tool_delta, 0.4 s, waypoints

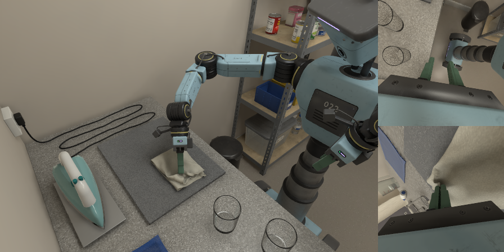R -31 662 542, 3 77 -64, -5 64 77, 2. L 362 489 427, -22 94 27, 77 0 64, 33. Camera 706, 0 64 76, 100 0 0

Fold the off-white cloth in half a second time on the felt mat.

R502485498481501503499 L500500500500501500500
